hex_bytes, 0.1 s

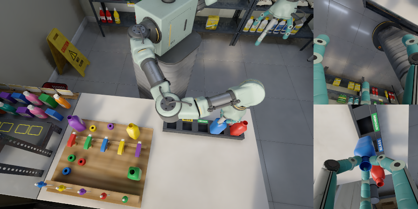R 311 677 290, -1 100 0, 80 1 60, 19, tips 0 -17 146, 14 8 145, -16 9 146. L 494 463 622, 0 100 0, -69 0 -72, 142, tips 0 82 147, 71 -41 147, -71 -41 147. Base. Camera 879, -1 88 48, 100 1 0

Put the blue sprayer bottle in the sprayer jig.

7F0852812800800800F898008008008008008008008008007FF7FC800800800800000800800800800800800800800800800800800
